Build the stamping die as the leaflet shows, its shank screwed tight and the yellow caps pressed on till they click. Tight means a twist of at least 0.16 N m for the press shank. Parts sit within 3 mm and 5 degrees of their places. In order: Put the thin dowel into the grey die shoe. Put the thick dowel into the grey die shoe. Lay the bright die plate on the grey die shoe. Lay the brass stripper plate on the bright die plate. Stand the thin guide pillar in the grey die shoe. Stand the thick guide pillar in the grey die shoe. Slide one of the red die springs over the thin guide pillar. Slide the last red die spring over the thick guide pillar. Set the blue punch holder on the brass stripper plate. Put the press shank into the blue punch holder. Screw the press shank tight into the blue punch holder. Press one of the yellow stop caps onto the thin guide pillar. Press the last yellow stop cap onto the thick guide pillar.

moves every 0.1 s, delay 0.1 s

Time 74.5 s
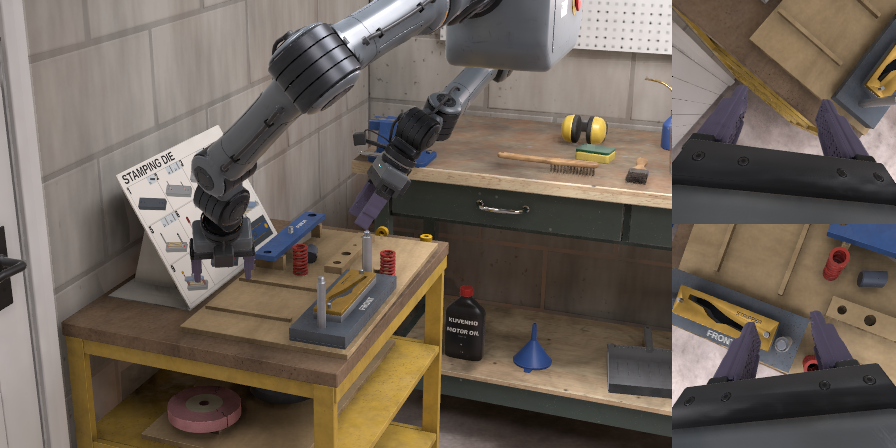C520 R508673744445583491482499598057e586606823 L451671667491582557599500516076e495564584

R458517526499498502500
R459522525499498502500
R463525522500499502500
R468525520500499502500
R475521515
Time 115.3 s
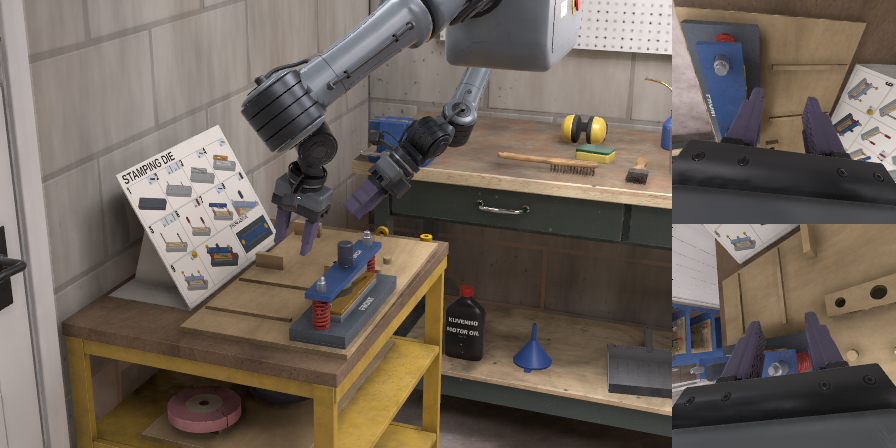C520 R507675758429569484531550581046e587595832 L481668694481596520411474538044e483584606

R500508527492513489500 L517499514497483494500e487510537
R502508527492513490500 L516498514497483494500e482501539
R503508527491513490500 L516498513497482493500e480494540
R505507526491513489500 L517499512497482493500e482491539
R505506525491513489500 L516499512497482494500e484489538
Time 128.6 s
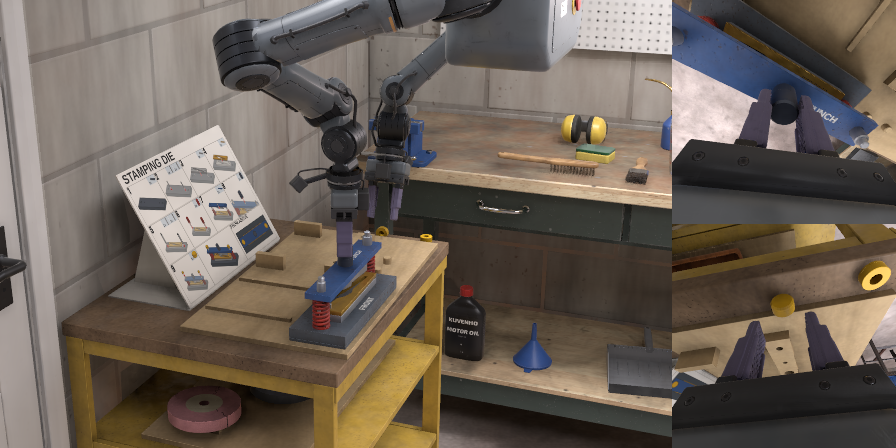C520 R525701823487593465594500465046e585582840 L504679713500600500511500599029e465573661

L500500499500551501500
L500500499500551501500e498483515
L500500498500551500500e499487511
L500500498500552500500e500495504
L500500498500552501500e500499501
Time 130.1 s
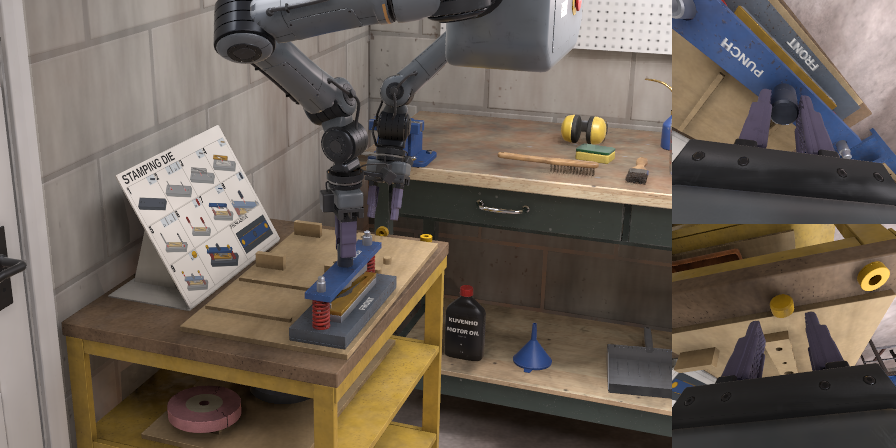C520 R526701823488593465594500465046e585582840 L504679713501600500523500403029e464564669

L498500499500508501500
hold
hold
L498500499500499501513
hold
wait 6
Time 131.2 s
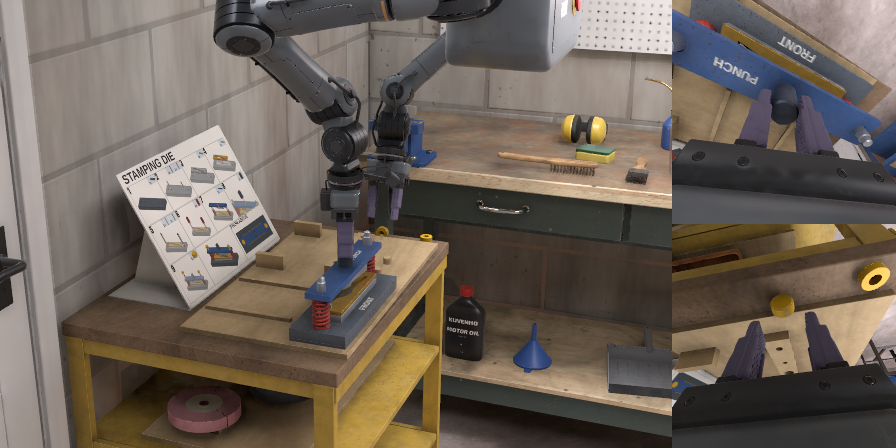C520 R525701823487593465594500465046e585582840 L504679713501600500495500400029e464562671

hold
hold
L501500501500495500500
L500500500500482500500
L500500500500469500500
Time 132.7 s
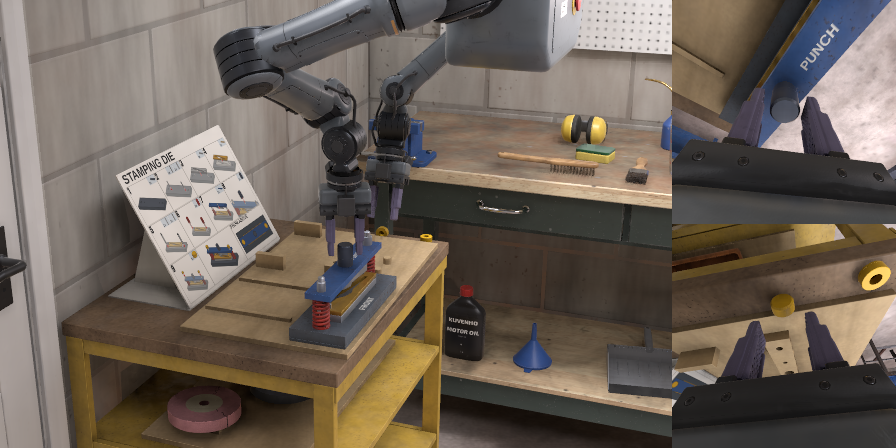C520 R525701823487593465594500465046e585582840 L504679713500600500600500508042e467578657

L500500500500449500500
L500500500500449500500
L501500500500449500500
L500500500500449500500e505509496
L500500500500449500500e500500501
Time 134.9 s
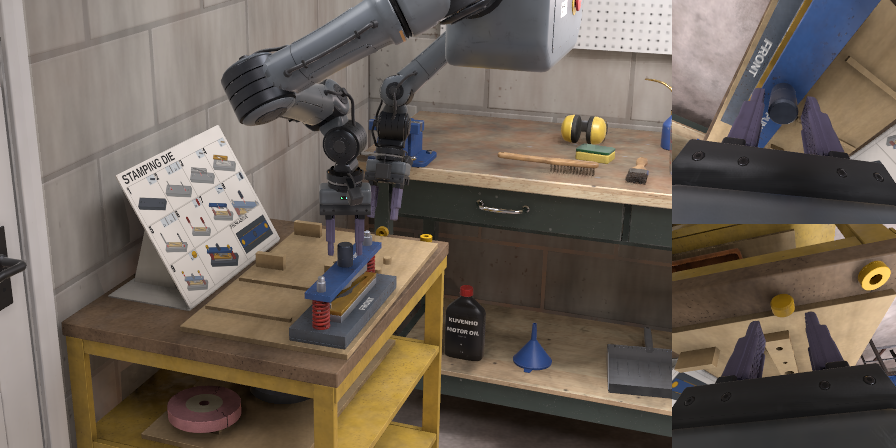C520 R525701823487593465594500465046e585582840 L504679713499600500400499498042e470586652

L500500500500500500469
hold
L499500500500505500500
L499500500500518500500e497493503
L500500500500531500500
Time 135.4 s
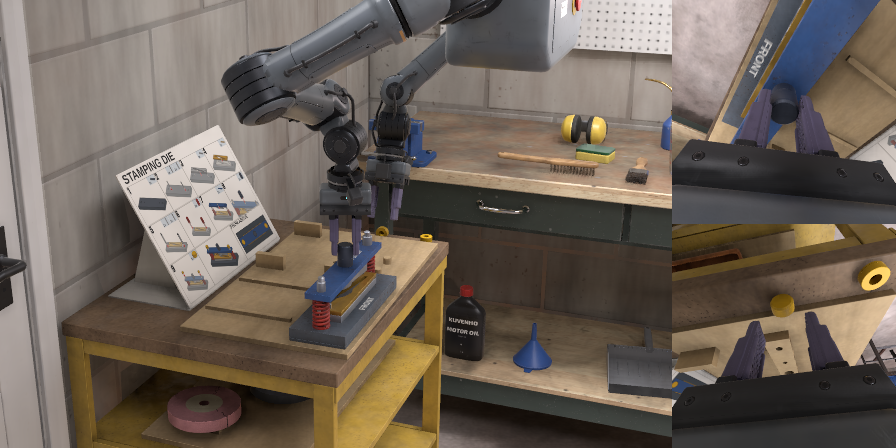C520 R525701823487593465594500465046e585582840 L504679713500600500400500499030e470586652

L500500500500542500500
L500500500500549500500
L500500500500551500500e494486510
L500500500500551500500
L500500500499551500500
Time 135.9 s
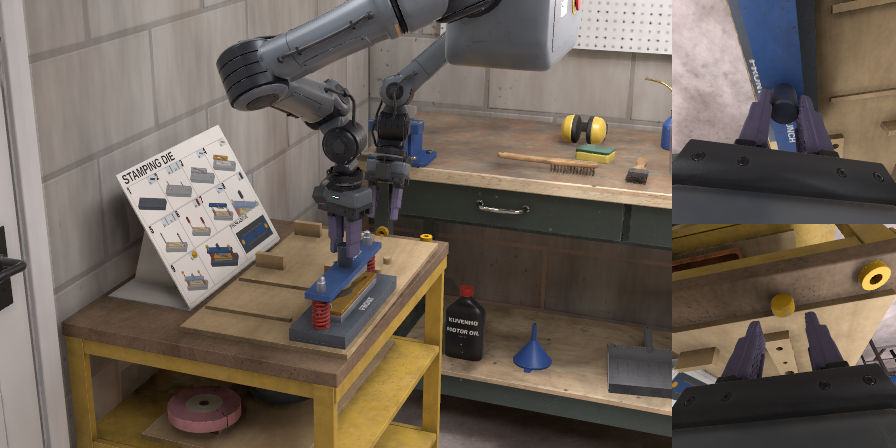C520 R525701823487593465594500465046e585582840 L504679713500600501424499565030e468580655

L500500500499551500500
L500500499500551500500e496485512
L500500499500552500500
L500500499500552501500
L500500499500551501500
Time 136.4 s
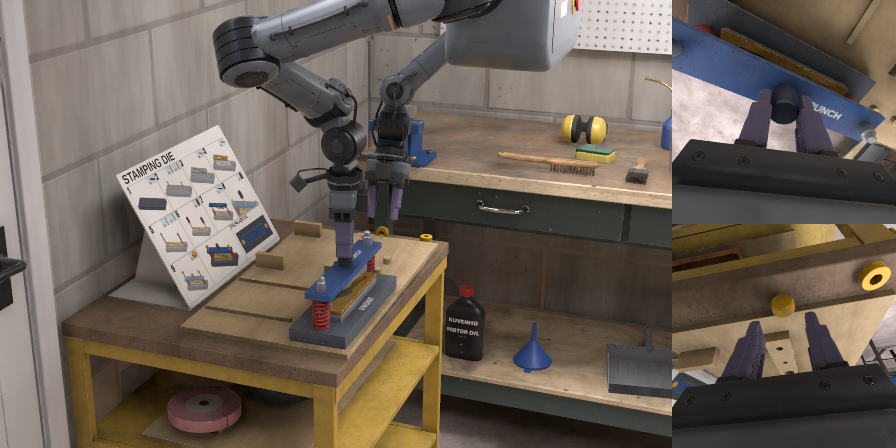C520 R525701823487593465594500465046e585582840 L504679713500600500510500599030e465573661

L500500499500551500500e498484514
L500500499500551500500
L500500499500551501500e500494506
L500500499500551501500
L500500499500551501500e500500500
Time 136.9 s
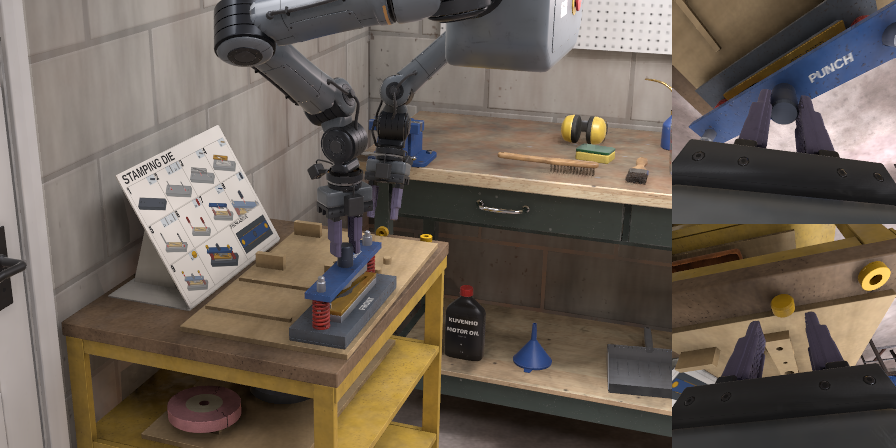C520 R525701823487593465594500465046e585582840 L504679713500600500592500538030e464566667

L499500499500552500500e500501499
L499500499500552500500e500501498
L499500498500551501500e500499501
L499500499500551501500e500500500
L499500499500551501500e500502498
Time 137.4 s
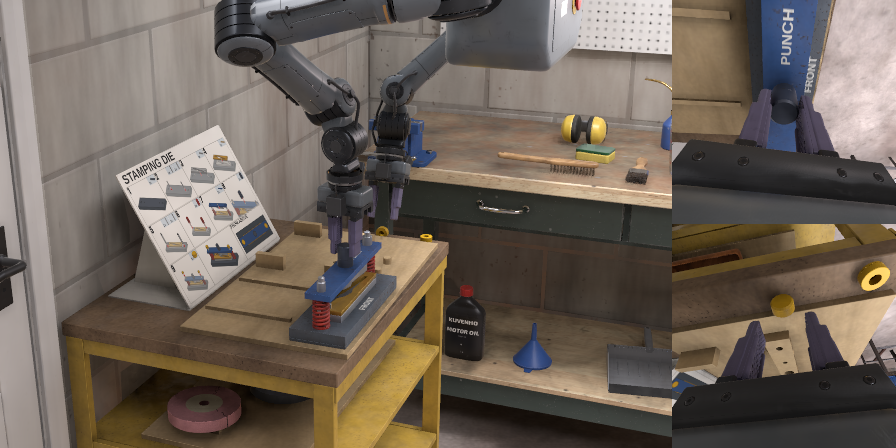C520 R525701823487593465594500465046e585582840 L504679713500600500584500445030e464566668

L499500499500551501500e500501499
L499500499500549500500
L499500499500541500500
L499500499501530501500
L499500499501515501500
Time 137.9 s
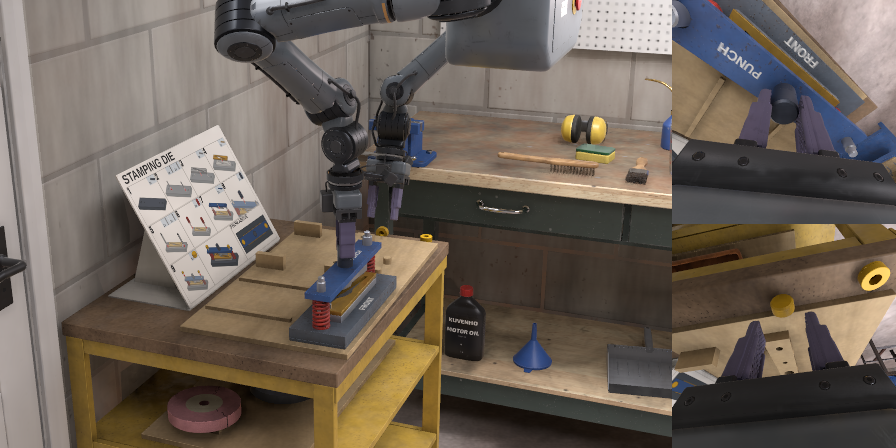C520 R525701823487593465594500465046e585582840 L504680713500600500509500400030e464564670

L499500499500504500500
hold
hold
L499500499500500500513
hold
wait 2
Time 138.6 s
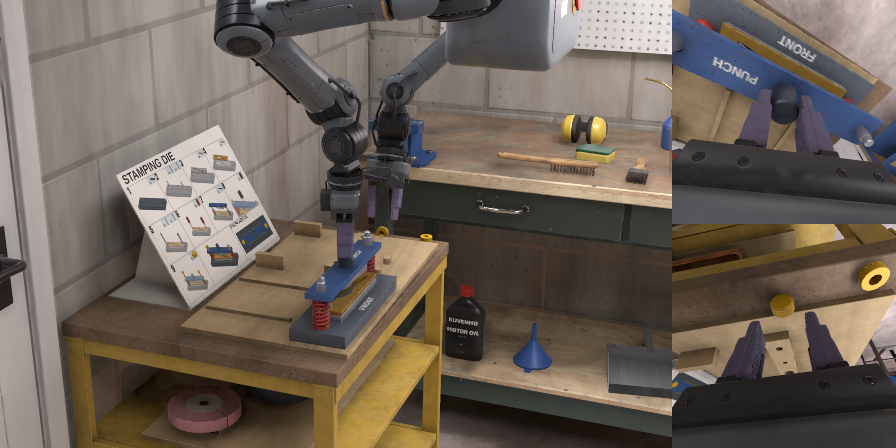C520 R525701823487593465594500465046e585582840 L504680713500600500494500400031e464563671

hold
hold
L500500500500494500500
L500500500500482500500
L500500501500469500500
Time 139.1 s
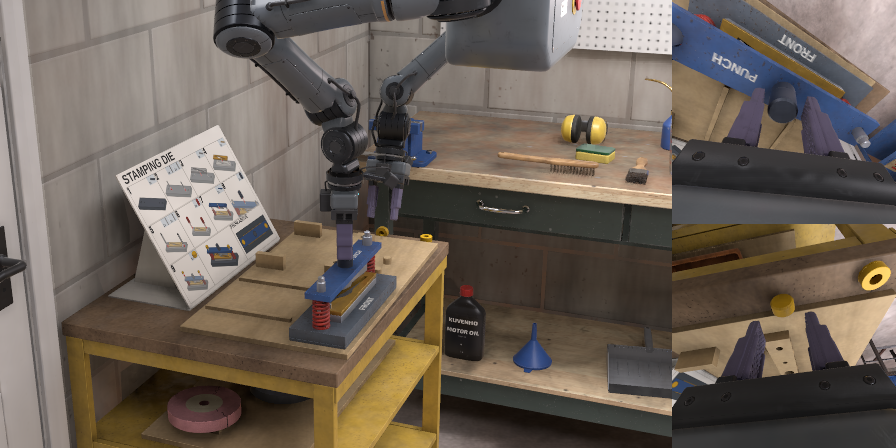C520 R525701823487593465594500465046e585582840 L504680713500600500502500400043e464563670

L500500501500458500500
L500500500500451500500
L500500499500449500500
L500500500500449501500
L500500500500449501500
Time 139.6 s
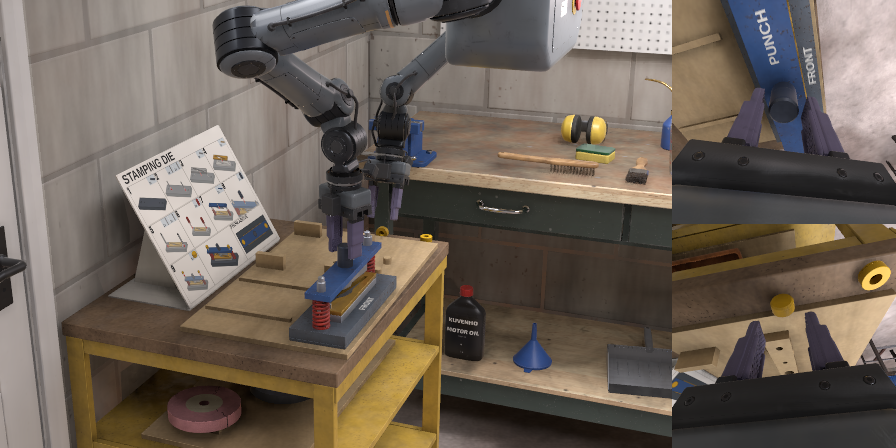C520 R525701823487593465594500465046e585582840 L504679713500600500577500436043e465570664

L500500500500449500500
L499501500500449500500e503512490
L500501500500449500500
L500500500500449500500
L500500500500449500500
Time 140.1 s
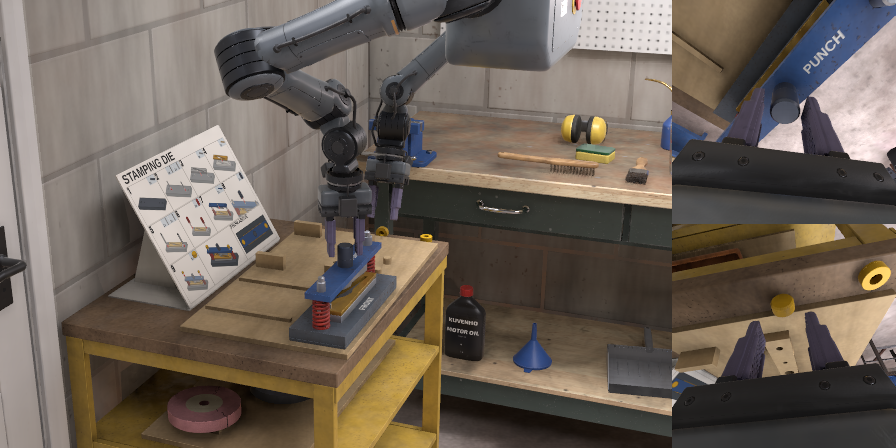C520 R525701823487593465594500465046e585582840 L504680713500600500596500527043e467578658

L500500500500448500500
L500500500500449500500
L500500500500449500500e505510494
L500500500500449501500
L500500500500449501500e500501500
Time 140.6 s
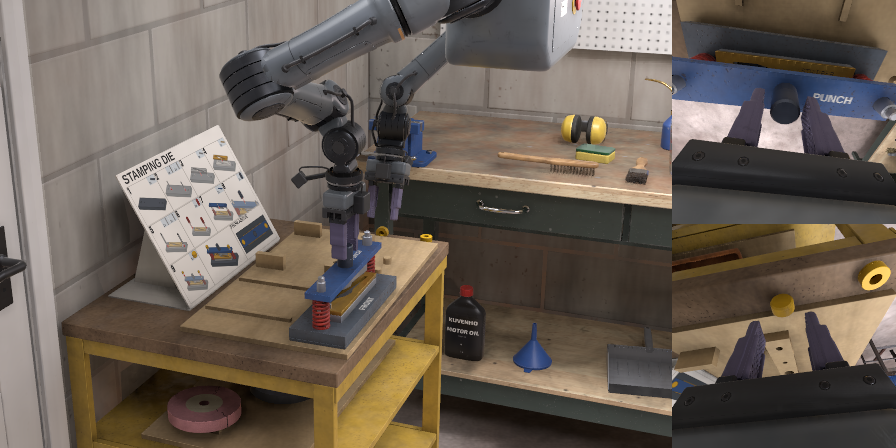C520 R525701823487593465594500465046e585582840 L504679713500600500532500595043e470585653

L501501500500449500500
L499500501500449500500e499498502
L500500500500448500500e499498501
L500499501500449500500e499499500
L501500499500449500500e500500500
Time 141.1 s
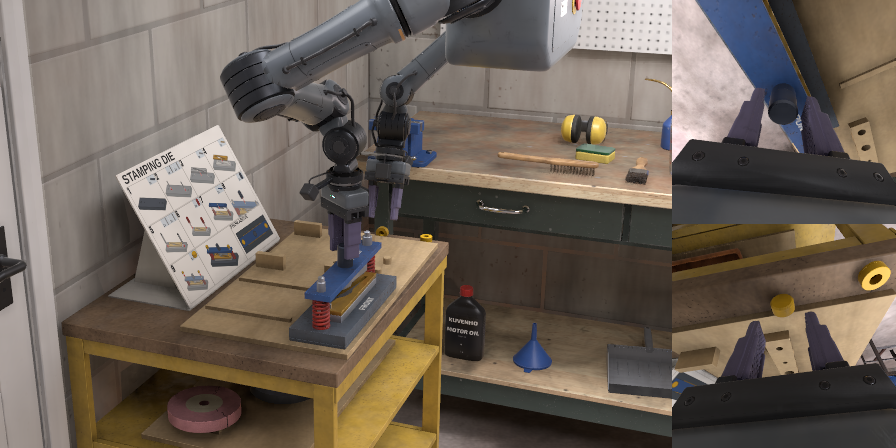C520 R525701823487593465594500465046e585582840 L504679713500600500439500579043e470585653

L500500500500449500500e500501499
L500500500500452500500e499498501
L500500500500459500500
L500500500500470500500e501502498
L500501499500485500500
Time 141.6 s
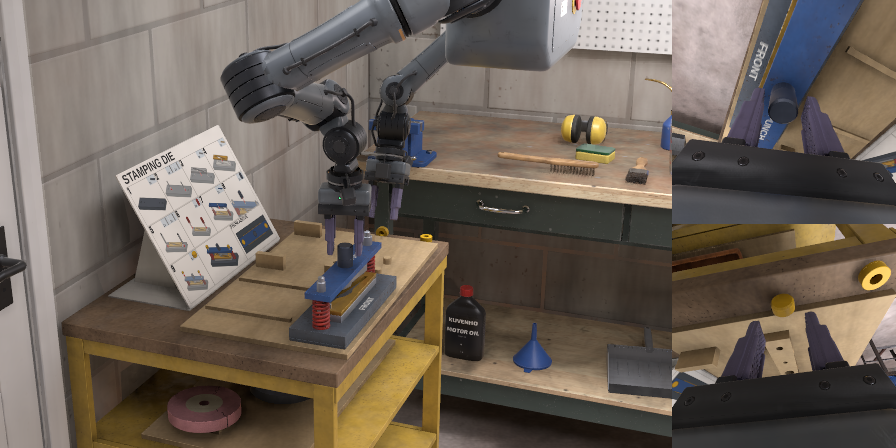C520 R525701823487593465594500465046e585582840 L504679713499600500401499511043e470585653

hold
hold
L500500501500500500492
hold
hold
hold
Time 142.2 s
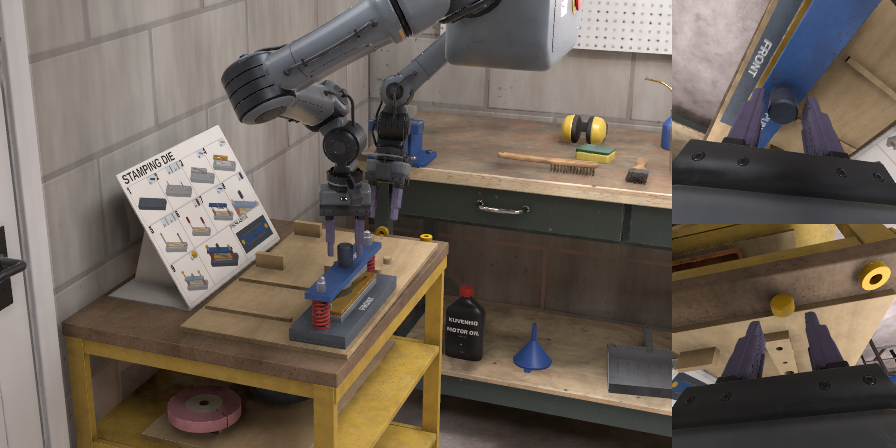C520 R525701823487593465594500465046e585582840 L504680713499600500400499498042e470586652

L500500500500500500492
hold
L499500500500500500492
hold
L500500500500501500500
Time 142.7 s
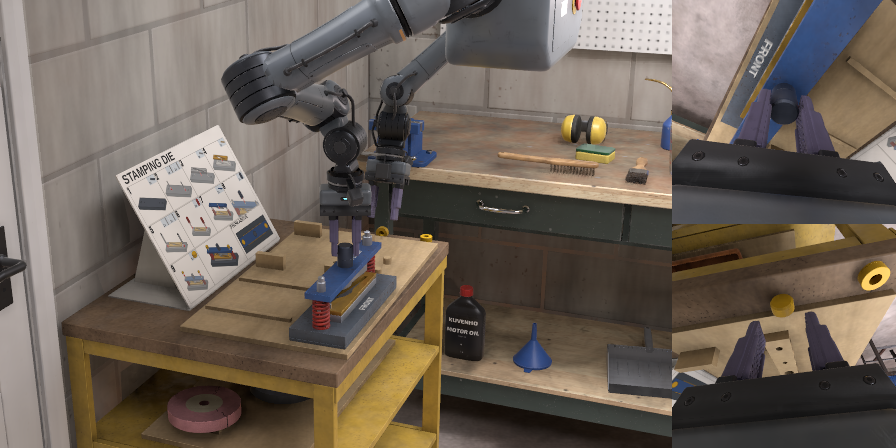C520 R525701823487593465594500465046e585582840 L504680713500600500400500498030e470586652

L500500500500511500500
L500500500500525500500
L500500500500537500500
L500500500500546500500e494488507
L500500500500550500500
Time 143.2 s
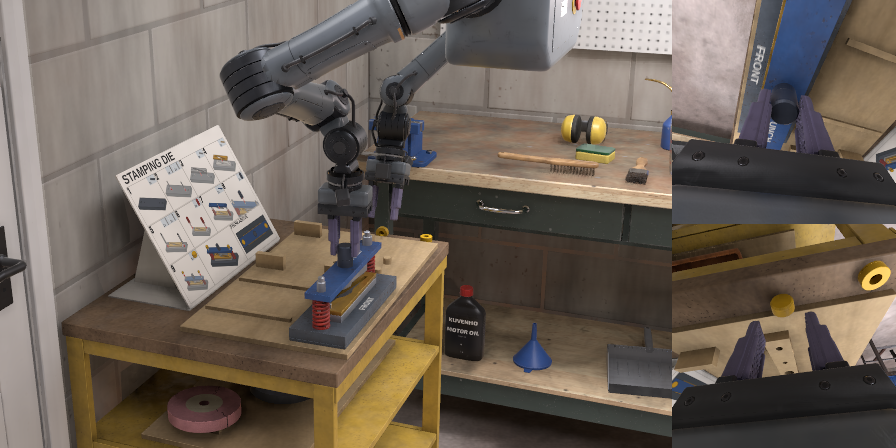C520 R525701823487593465594500465046e585582840 L504680713500600500403500523030e470584653

L500500500500551500500
L500500500500551500500
L500500499500552500500e495485511
L500500499500552500500
L500500499500551500500
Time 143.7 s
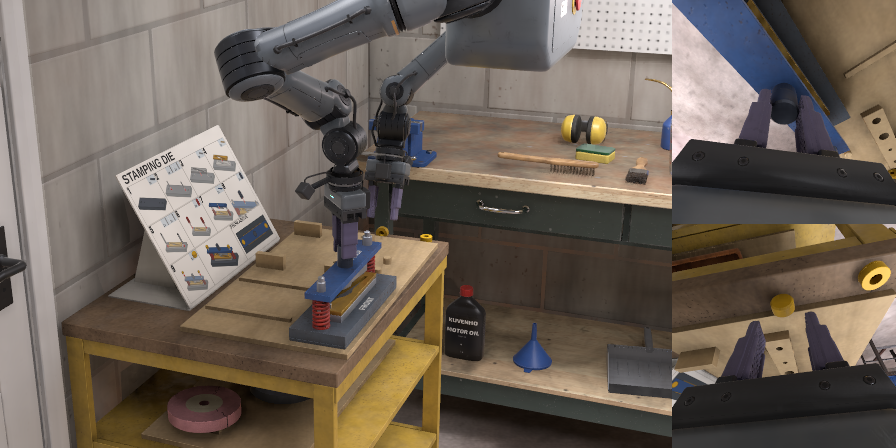C520 R525701823487593465594500465046e585582840 L504680713500600501472499596030e467577658

L500500499500551500500
L500500499500551501500e497484514
L500500499500551501500
L500500499499551500500
L500500499499552500500
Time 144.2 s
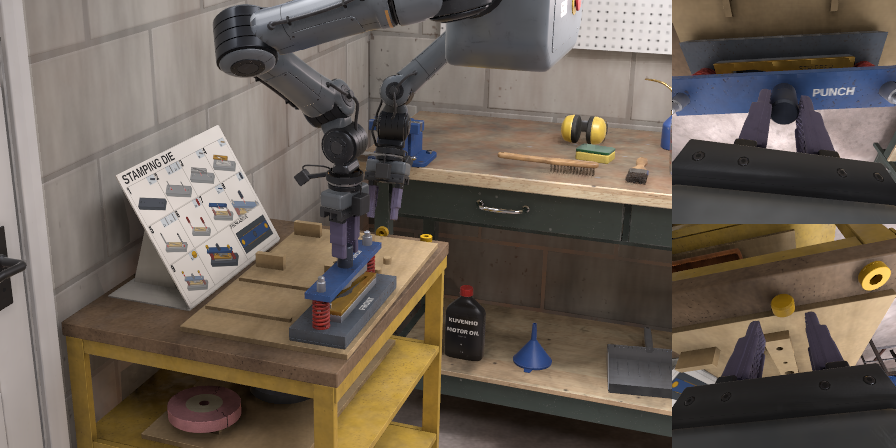C520 R525701823487593465594500465046e585582840 L504680713500600501556500583030e465569665

L500500499500552501500e500495505
L500500499500551501500e500502498
L499500499500551500500e500500499
L499500499500551500500e500500499
L499500499500551501500e500499501
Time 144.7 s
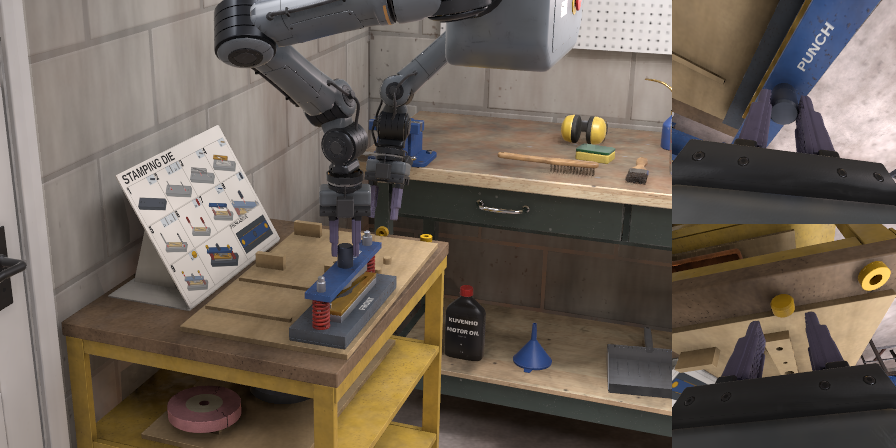C520 R525701823487593465594500465046e585582840 L504680713500600501600500491030e464566667

L499500499500551501500e500502498
L499500499500552501500
L499500499500552501500e500500501
L499500499500551501500
L500500500500545500500
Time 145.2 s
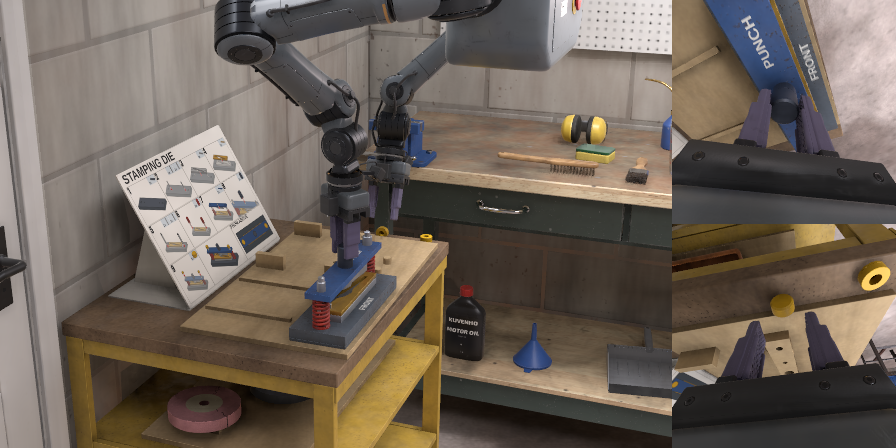C520 R525701823487593465594500465046e585582840 L504680713500600500549500413030e464566668

L500500500500538500500
L501500499500524500500
hold
hold
L501500499
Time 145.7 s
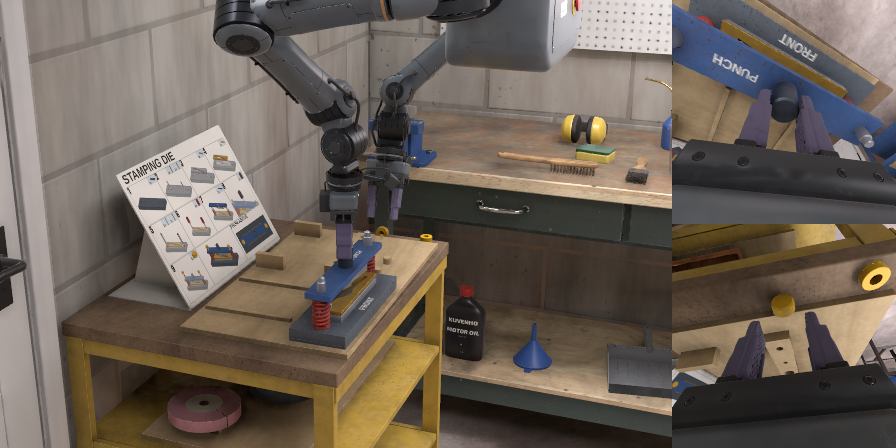C520 R525701823487593465594500465046e585582840 L504680713500600501496501400030e464562671

L501500499500501500500
L501500499500506500500
L501500499500513500500
L501500499500517500500
L501500499500518500500
L500500499500513500500
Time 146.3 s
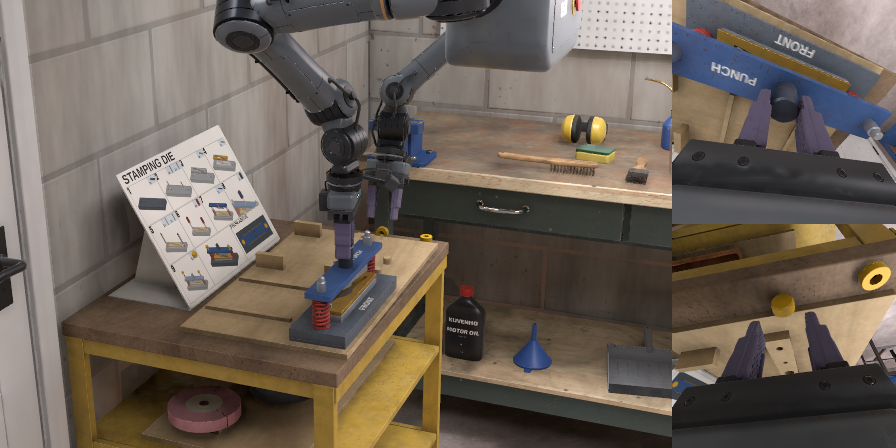C520 R525701823487593465594500465046e585582840 L504680713500600501481501402030e465561672

hold
hold
L501500499
L501500499500500500513
hold
hold
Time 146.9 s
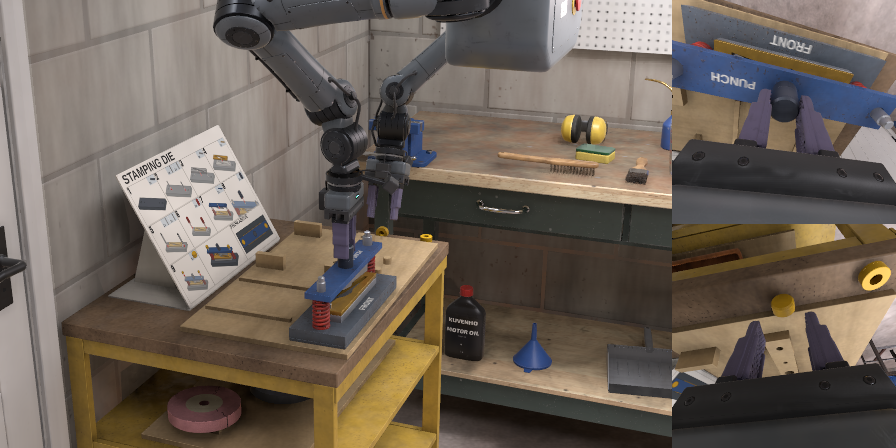C520 R525701823487593465594500465046e585582840 L504680713500600500470500405030e465560674

hold
hold
L500500501500489500500
L500500500500475500500
L500500500500463500500
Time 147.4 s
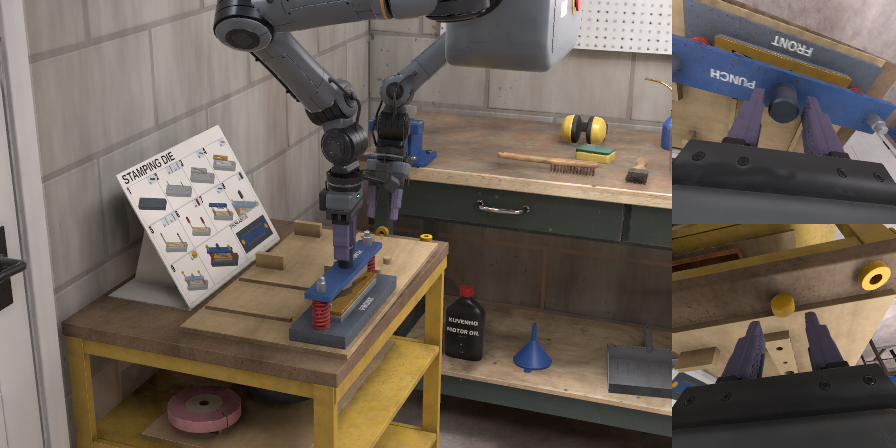C520 R525701823487593465594500465046e585582840 L504680713500600500481500402043e465560673

L500500500500454500500
L500500500500450500500
L500500500500449500500
L500500500500448500500
L500500500500449500500
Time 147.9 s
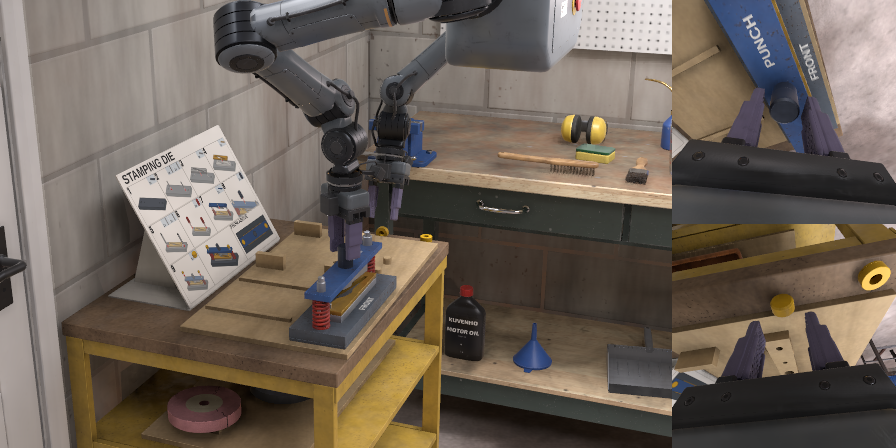C520 R525701823487593465594500465046e585582840 L504680713500600500565500424043e465568665

L500501500500449500500
L500501500500449500500
L500500500500449500500
L500500500500449500500
L500500499500455500500
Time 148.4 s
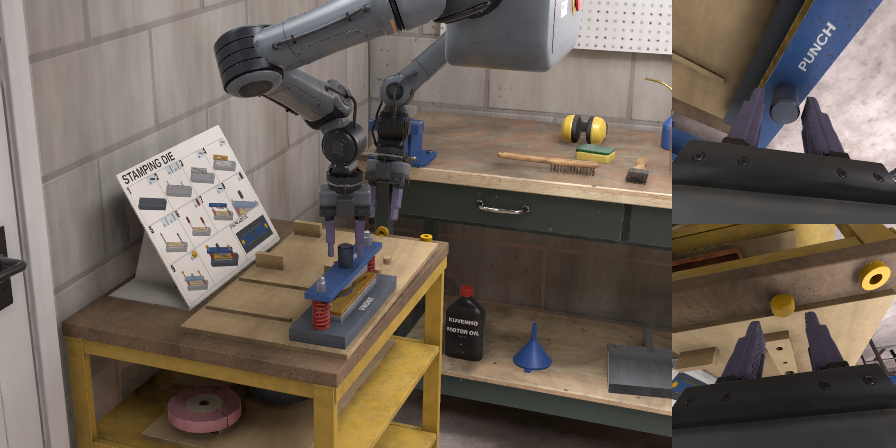C520 R525701823487593465594500465046e585582840 L504680713500600500599500511043e466577658

L500500500500464500500
L500500500500478500500
L500500500500492500500
hold
hold
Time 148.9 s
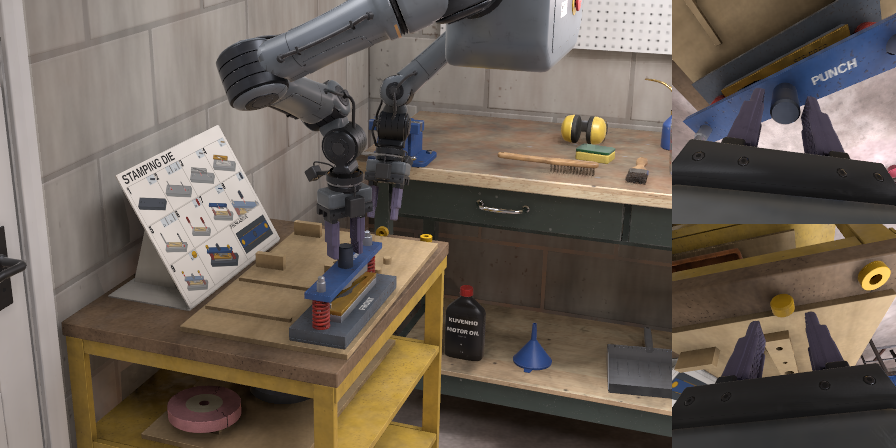C520 R525701823487593465594500465046e585582840 L504680713500600500584500554043e468581655

L500500500500500500492
hold
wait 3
L500500500500500500492
hold
L499500499500500500492
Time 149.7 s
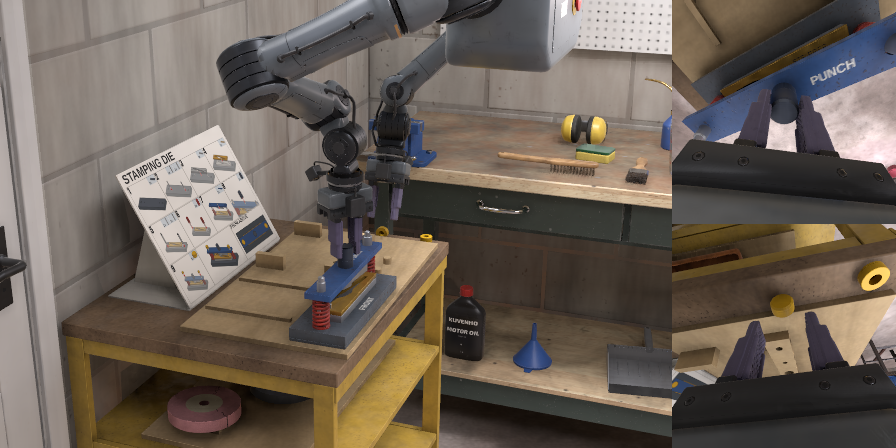C520 R525701823487593465594500465046e585582840 L504680713500600500584500554030e468581655

hold
hold
L499500500500505501500
L499500500500517501500
L499500499500531500500e497490507
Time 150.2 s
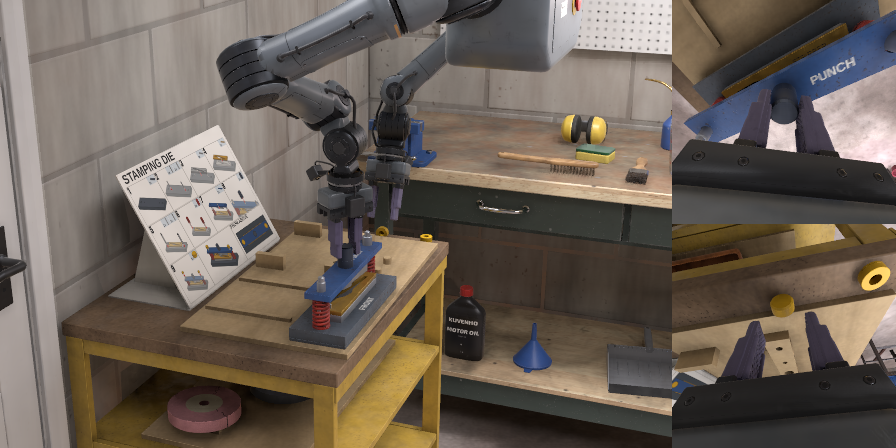C520 R525701823487593465594500465046e585582840 L504680713500600501587500549030e468581655

L499500499499542500500
L499500499499548500500
L500500499500550500500
L500500499500547500500
L499500500500540500500
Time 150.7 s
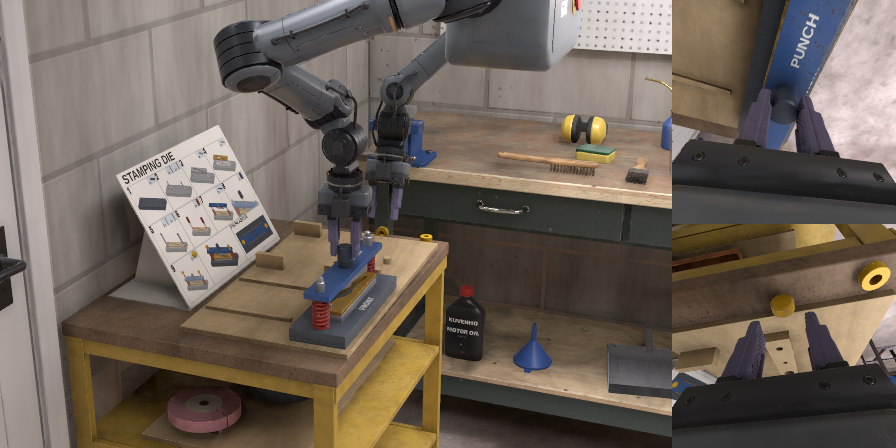C520 R525701823487593465594500465046e585582840 L504680713500600500598500479030e466575660

L499500500500530500500
L500500500500515501500
L500500500500505500500
hold
hold
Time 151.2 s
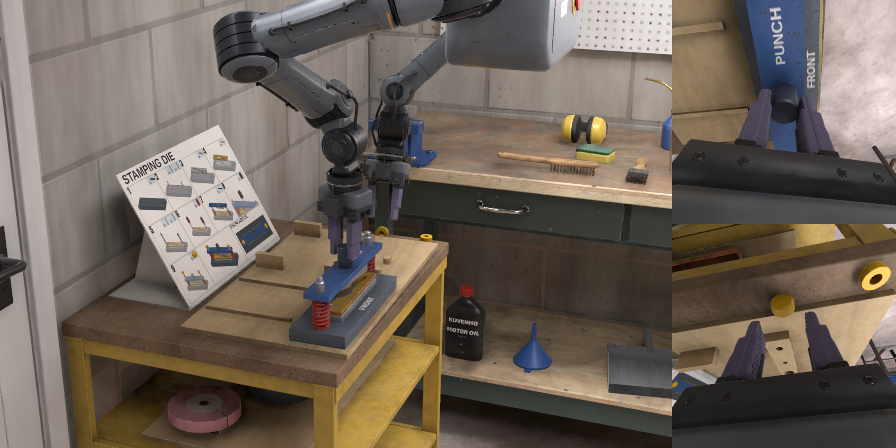C520 R525701823487593465594500465046e585582840 L504680713500600500580500439030e465572662

L500500500500510500500
L500500500500520500500
L500500500500524500500e499490510
L500500500500522500500
L500500501500514500500
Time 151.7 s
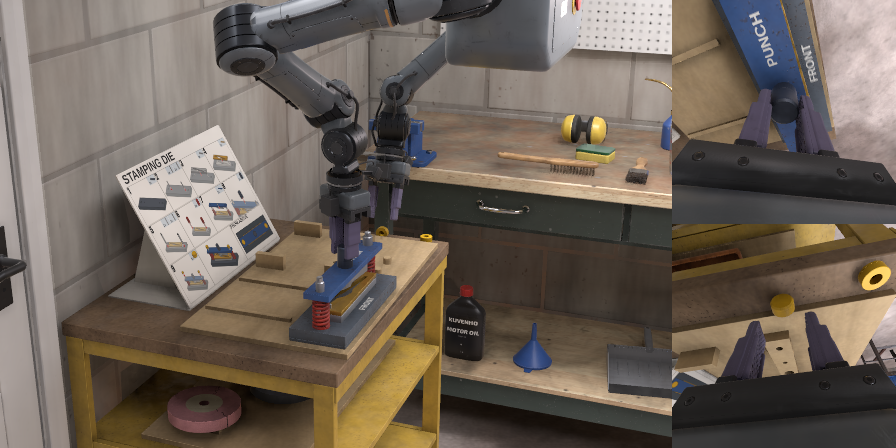C520 R525701823487593465594500465046e585582840 L504680713500600500560500420030e465569665

hold
hold
hold
L500500500500501500531
hold
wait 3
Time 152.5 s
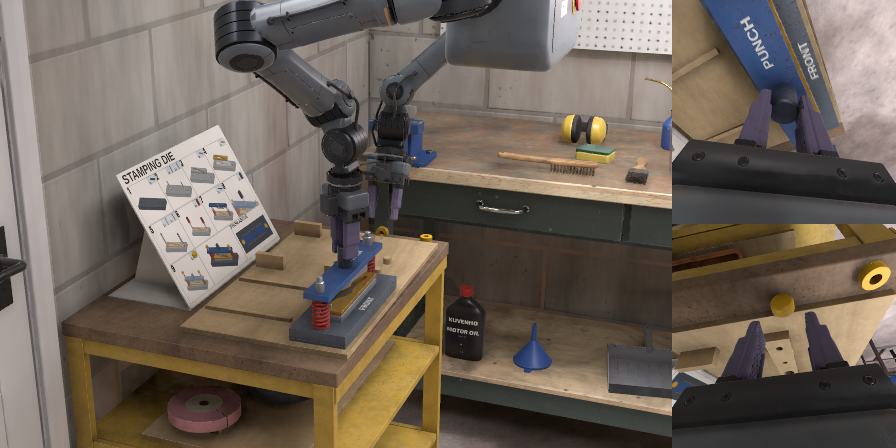C520 R525701823487593465594500465046e585582840 L504680713500600500554500416030e465568666

hold
hold
hold
R500503500 L499497500
R500509500 L498493499
R500514500 L496488497
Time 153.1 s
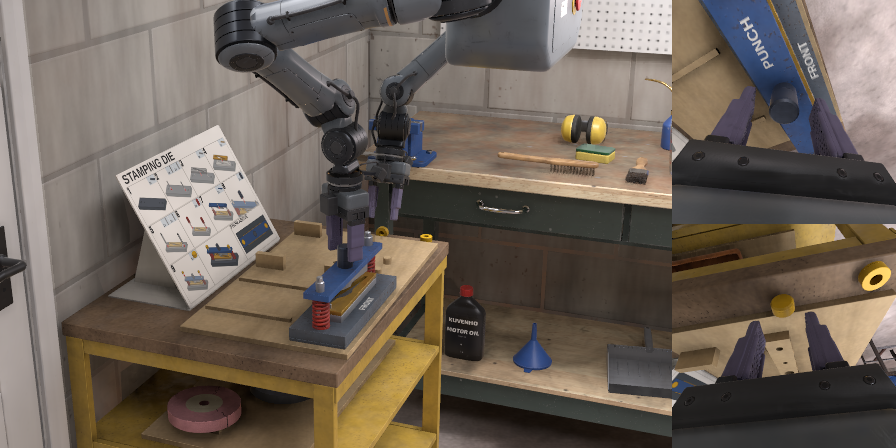C520 R525701823487593465594500465046e585582840 L504680713500600500553500415061e465568666

R501518500 L495483496
R501518500 L493480491502499499500
R500514501 L491478482504497496500
R500508500 L487480472506494493500
R500503499 L485485466508492491500
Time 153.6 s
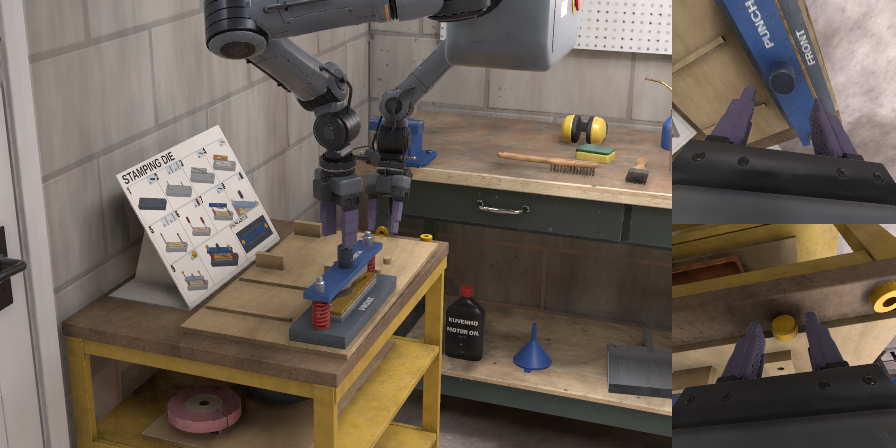C520 R526710823488593465594500465046e582588837 L501671709501600502554501416061e462560656

L484490461510492489500
L482492458511491488500
L481494456510491488500e534498412
L481495455510491489500
L481496455510491489500
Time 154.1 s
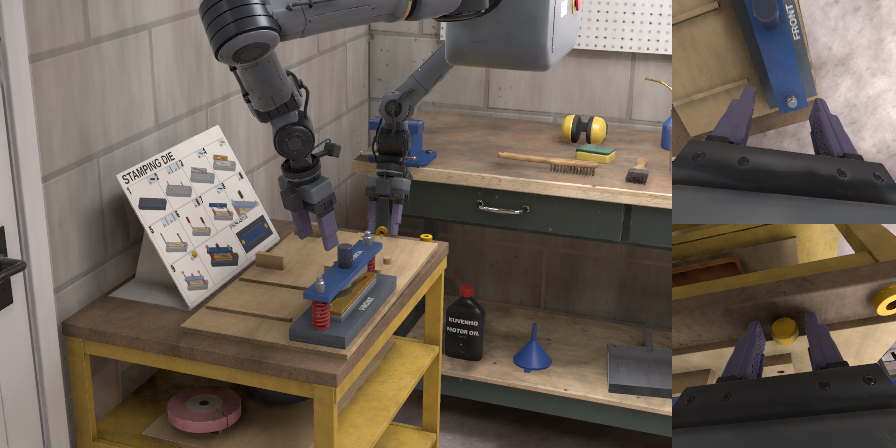C520 R526711823487593465594500465046e581588836 L492664689518596520567503426061e470555610

L480496457510491489500
L481499461510492490500
L484504465508493491500
L488509473505495494500
L491513481503497497500
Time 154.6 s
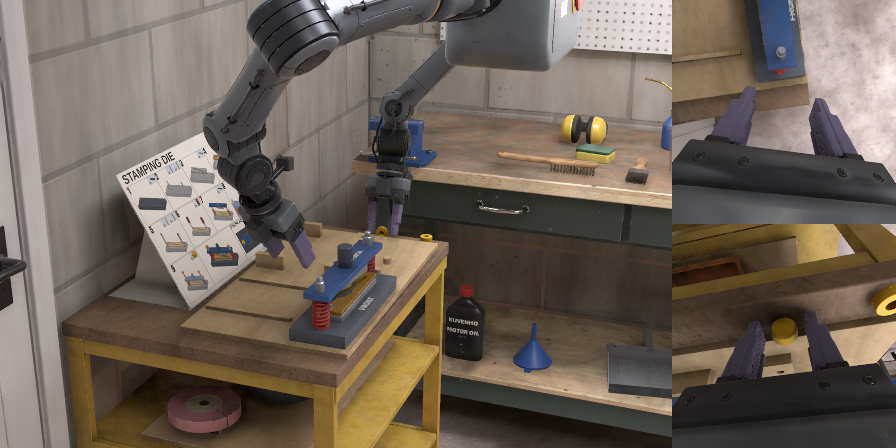C520 R526711823487593465594500465046e581588836 L481663664532584543579501439061e489553587

L494511488
L498505495500499499500
hold
L500500501500500500500
hold
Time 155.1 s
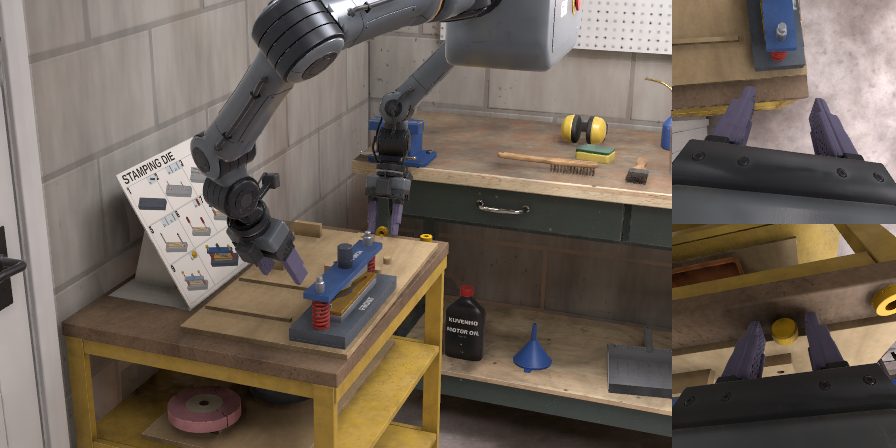C520 R526711823487593465594500465046e581588836 L479667658534582547581500442061e490554586

R500500500500500500460
R500500500500500500460
R500500500500500500460
hold
R500500500500500500467
hold
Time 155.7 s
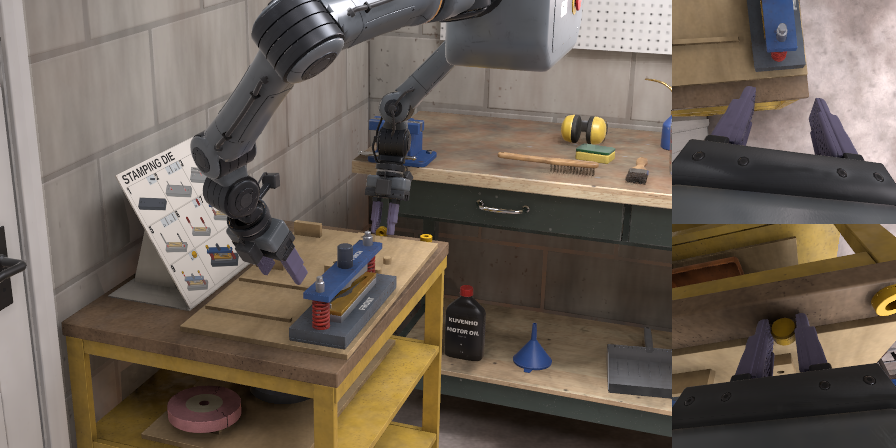C520 R526711823487593465594500465027e581588836 L479667659533582547581500441061e489554586

R500498500
R500493500
R500487501
R500483501
R499477497501498502500
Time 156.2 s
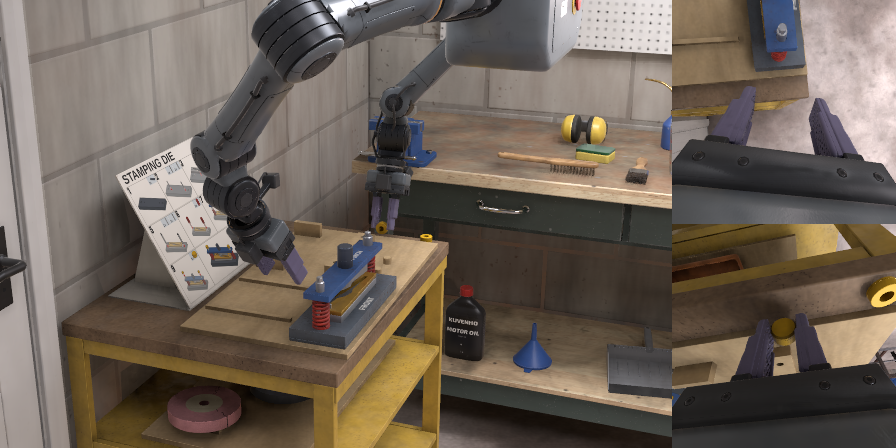C520 R526707823487593466594500465027e583586838 L479667659533582547581500441061e489554586

R497470490504495505500
R495468483507492507500
R493468476509489508500
R492473471509488508500
R493480470510488509500
